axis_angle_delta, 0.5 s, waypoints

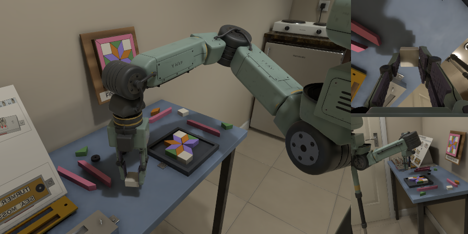R 507 302 70, 0 0 -100, -63 -78 0, 34. Base. Camera 71 487 486, 71 -51 -48, -58 -82 2

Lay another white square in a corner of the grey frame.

position: 8.1 -11.3 0.2; rotation: 0.00 0.00 -1.00 25.3; gripper: 2.6
base: 0.0 0.0 0.0
